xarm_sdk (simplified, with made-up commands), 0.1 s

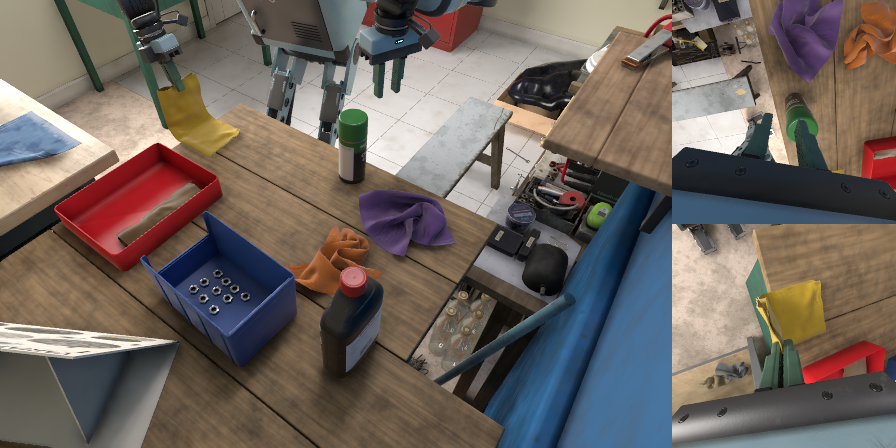R 472 -103 124, 8 33 -94, 23 91 34, 3. L 484 450 254, 1 0 -100, 79 -62 1, 30. Base. Camera 1253 670 750, -60 -26 -75, -39 92 -1
right.set_servo_cartesian([472.3, -102.6, 124.5, 160.2, -0.4, 165.8])
right.set_gripper_position(21)
left.set_servo_cartesian([484.0, 450.3, 254.3, 179.6, -0.2, 51.8])
left.set_gripper_position(230)
base.move(0.0, 0.0, 0.0)

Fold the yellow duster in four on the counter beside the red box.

right.set_servo_cartesian([477.2, -84.1, 121.9, 166.7, 0.1, 165.8])
right.set_gripper_position(0)
left.set_servo_cartesian([484.1, 450.3, 254.1, 179.6, -0.2, 51.8])
base.move(0.1, -0.1, 0.0)
